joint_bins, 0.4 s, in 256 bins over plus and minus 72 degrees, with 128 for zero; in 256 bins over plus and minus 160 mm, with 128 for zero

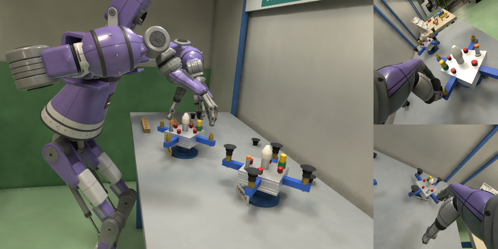R joints 109 94 -66 124 -100 71 -148, 433 -369 250, 0 0 -100, 100 0 0, 96, tips 15 -12 123, 21 106 124, 4 106 125, -13 107 122. L joints 128 51 -110 126 71 -43 29, 435 59 138, 1 0 -100, -58 82 -1, 9, tips 17 -29 123, 16 -61 125, 6 -45 62, -10 -43 55. Torso joints 421. Base. Camera 502 -1101 468, -10 95 -31, 99 13 6

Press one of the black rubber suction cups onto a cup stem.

128 128 128 128 128 128 128 255 128 128 128 128 128 128 128 128 128 128 128 128 126 128 128 128 125 128 130 0 128 128 128 128 128 128 128 128 128 128 128 128 128 128 128 128
